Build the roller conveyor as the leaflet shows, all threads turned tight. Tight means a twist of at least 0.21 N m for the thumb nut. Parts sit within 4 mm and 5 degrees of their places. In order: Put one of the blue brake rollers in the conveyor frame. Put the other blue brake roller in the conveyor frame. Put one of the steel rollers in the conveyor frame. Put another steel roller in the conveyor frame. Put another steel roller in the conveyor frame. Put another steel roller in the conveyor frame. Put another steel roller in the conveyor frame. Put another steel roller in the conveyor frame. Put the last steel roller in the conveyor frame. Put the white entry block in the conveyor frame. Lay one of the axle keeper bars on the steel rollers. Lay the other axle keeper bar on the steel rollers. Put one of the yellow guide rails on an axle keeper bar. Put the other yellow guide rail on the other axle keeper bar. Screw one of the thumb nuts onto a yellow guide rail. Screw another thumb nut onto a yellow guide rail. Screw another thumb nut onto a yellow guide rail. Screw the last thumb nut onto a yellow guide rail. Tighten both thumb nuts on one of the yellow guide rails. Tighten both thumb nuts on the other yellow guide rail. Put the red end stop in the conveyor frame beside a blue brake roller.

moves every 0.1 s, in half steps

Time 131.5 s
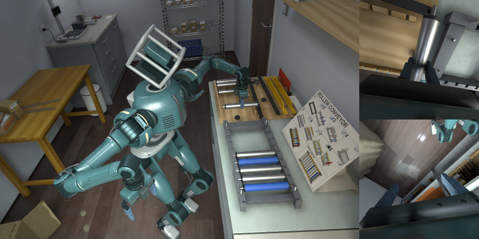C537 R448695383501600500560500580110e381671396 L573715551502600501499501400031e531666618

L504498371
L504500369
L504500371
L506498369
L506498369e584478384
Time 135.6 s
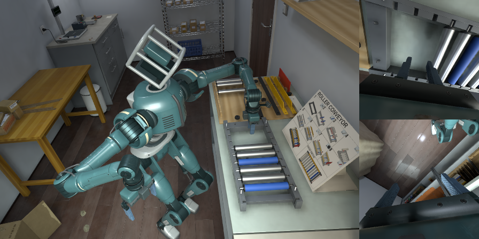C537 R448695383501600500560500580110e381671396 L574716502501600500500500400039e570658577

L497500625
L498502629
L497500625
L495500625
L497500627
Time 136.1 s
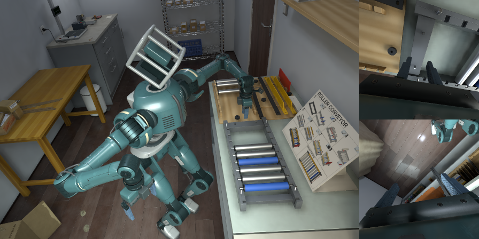C537 R448694383501600500560500580110e381671396 L573716535501600500500500400039e549663606

L498502629
L497502625
L497500625e391520547
L497500627e393526537
L497500625
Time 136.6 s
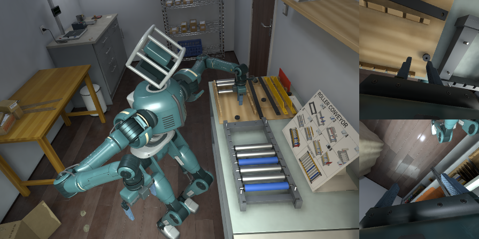C537 R448694383501600500560500580110e381671396 L572716569501600500500500400039e519668622

L497502625
L497500625
L497500627e434504506
L499500624e451510501
L499500624
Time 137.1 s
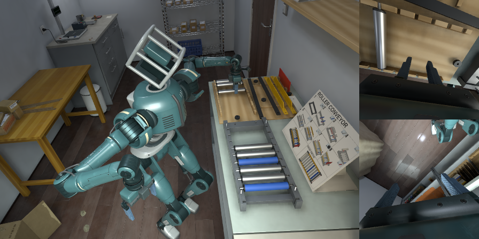C537 R448694383501600500560500580110e381671396 L571716602500600501500501400039e500670625

L499502624
L498508616502502500500e478500500
L499512600
L500520573
L500528543
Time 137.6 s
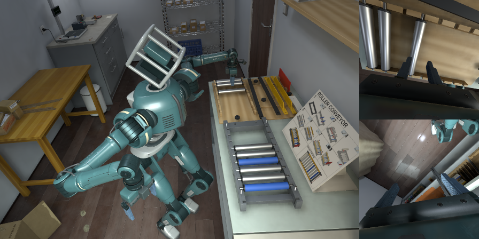C537 R448694383501600500560500580110e381671396 L571718630500600501499501400039e496670625

L499524518
L501512506
hold
hold
hold
hold
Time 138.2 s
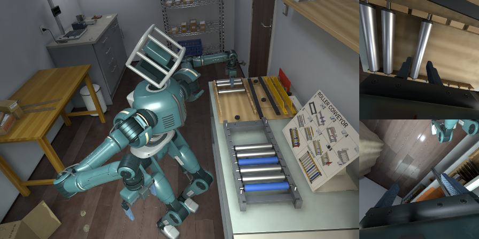C537 R448695383501600500560500580110e381670396 L571721633500600502499502400039e496670625

L502522498500500498500
L502544498e498516498
L500556500e500520498
L500556500e502520498
L500546500
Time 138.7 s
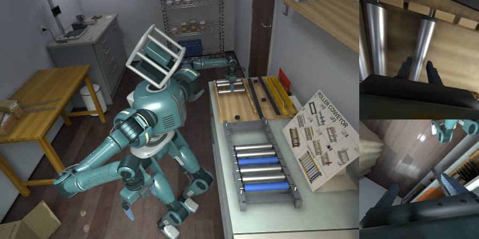C537 R448694383501600500560500580110e381671396 L571733632501600501499501400039e495673624

L500532500
L500518500
hold
hold
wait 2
L500500500500500500461
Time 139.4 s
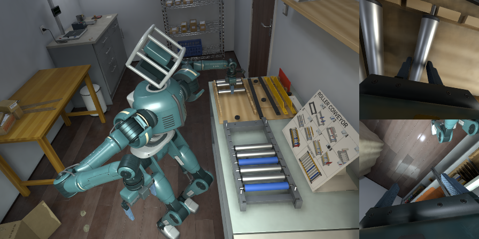C537 R448695383501600500560500580110e381671396 L571737632501600501499501400039e496674624

hold
hold
hold
L500486500
L500462500
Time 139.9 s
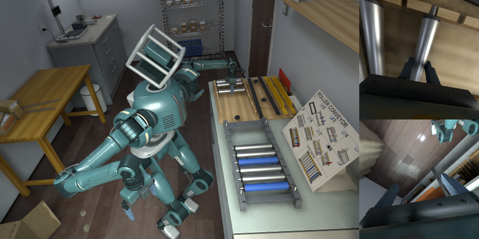C537 R448694383501600500560500580110e381671396 L571735632501600501499501400031e496674624

L501430494e498484502
L501404486e498480502
L502408455e500482502
L502438414e504490501
L502470384e516496501
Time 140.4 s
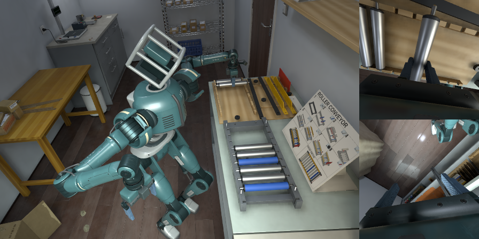C537 R448694383501600500560500580110e381671396 L571716623501600502499502400031e496670625

L504490371e524502499
L502498369e535500500
L504500369498500500500e547494499
L503502367e562498496
L505498367e576496492
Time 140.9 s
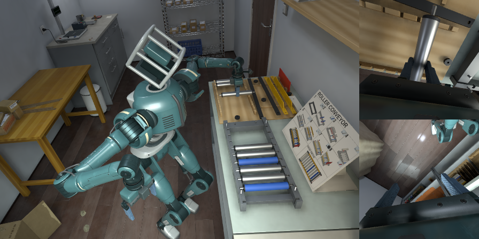C537 R448694383501600500560500580110e381671396 L572715585501600502499502400031e506669624

L504500369e587490486
L504500369e598486478
L502500369e607486465
L504498369
L504498371
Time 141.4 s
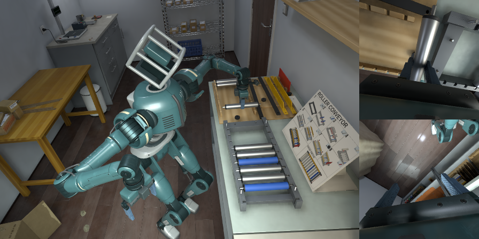C537 R448695383501600500560500580110e381671396 L573715554502600501499501400031e533666617

L504498369
L503498367
L504498371
L504498371e592480393
L504500371e580476387
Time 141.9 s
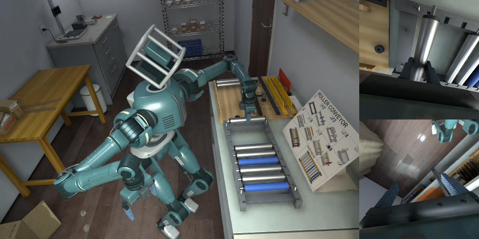C537 R448694383501600500560500580110e381671396 L574715516501600501499501400031e561661593

L506504379
L504514393
L504524422
L502530455
L503526483
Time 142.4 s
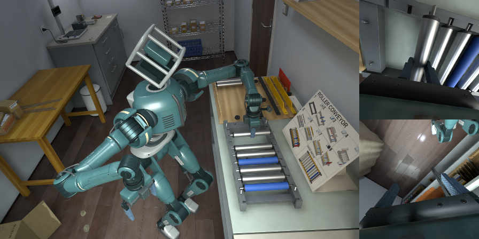C537 R448695383501600500560500580110e381670396 L574721494502600500499500400031e573660570

L501512496
hold
hold
hold
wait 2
L500516500
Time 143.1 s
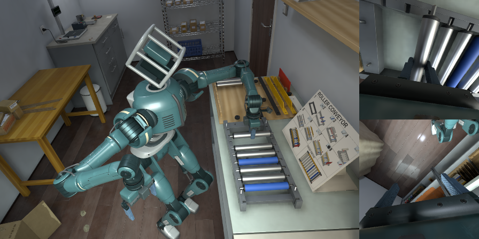C537 R448695383501600500560500580110e381670396 L574722494502600500499500400031e573660570

L500532502
L500540502
L500536500
L500530500
L498522500
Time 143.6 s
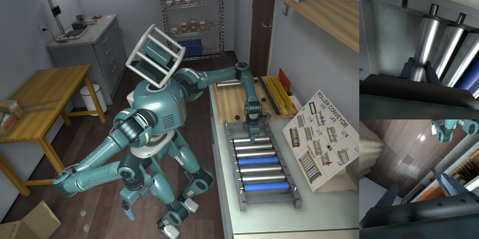C537 R448695383501600500560500580110e381670396 L574731495502600500499500400031e573664569

L500512500
hold
hold
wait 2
L500502500500500500510
L500502500500500500508
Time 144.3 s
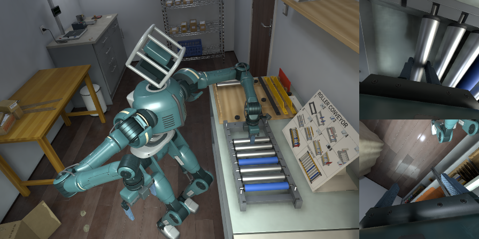C537 R448695383501600500560500580110e381670396 L574732494502600500499500400035e573664569

hold
hold
L500486500
L500462500
L500438512e493472518
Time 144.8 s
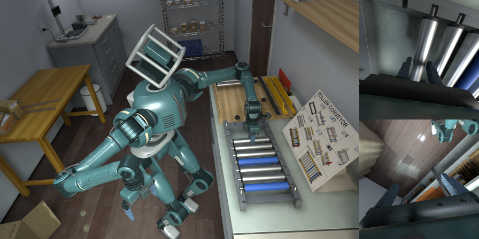C537 R448695383501600500560500580110e381670396 L574731495502600500499500400039e573663569

L500422533e487466537
L498432564
L498460598500500502500
L498486620
L495498625
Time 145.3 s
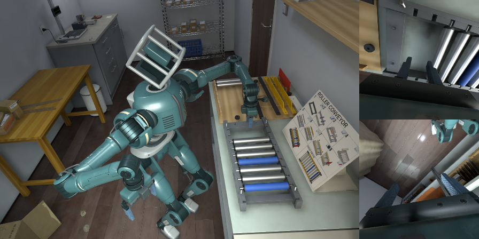C537 R448695383501600500560500580110e381671396 L574716511501600500499500400039e564660589

L495500623
L497500625
L497502627
L497502627
L497500625
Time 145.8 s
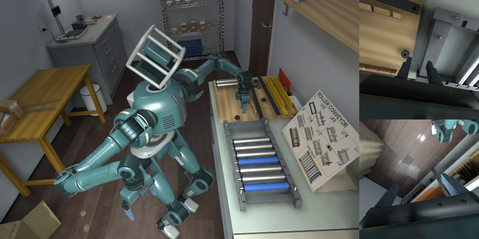C537 R448694383501600500560500580110e381671396 L573716547501600500499500400039e538665614

L497500623e390522551
L497502627e393526538
L497502627
L497500627
L499500622
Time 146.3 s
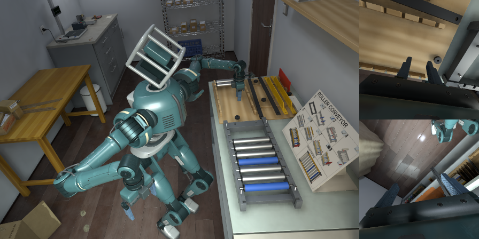C537 R448695383501600500560500580110e381671396 L572716581501600500499500400039e511669624

L499500624e438510506
L499500624
L497500627
L497500627e465500500
L497500625
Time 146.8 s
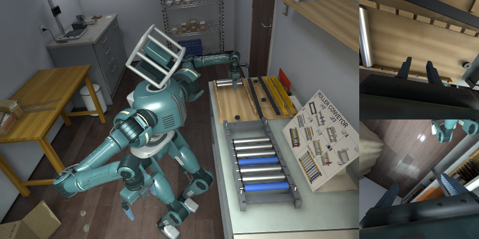C537 R448694383501600500560500580110e381671396 L572716614500600501499501400039e497670625

L499502624
L499502624e504492501
L499500624e516498501
L500504616
L502512597
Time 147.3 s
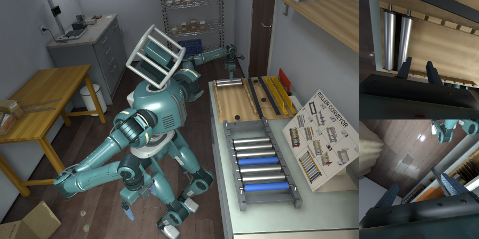C537 R448694383501600500560500580110e381671396 L571716647500600500499500400039e499669625

L502522573
L504528542
L503524518
hold
L502504500
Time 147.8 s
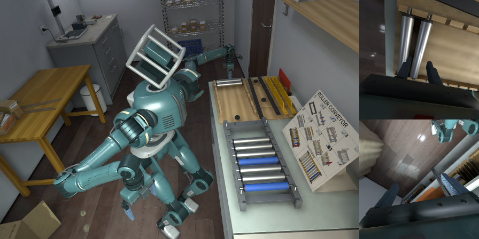C537 R448694383501600500560500580110e381671396 L571721657500600501499501400039e503669625

hold
hold
hold
L500520500
L502542500502500498500
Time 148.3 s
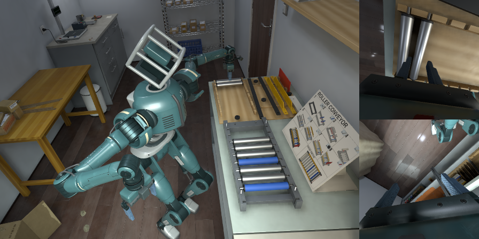C537 R448695383501600500560500580110e381671396 L571724657500600501499501400039e503669625

L502556500e498524498
L500556500e502528498
L500546500
L500532500
L500518500
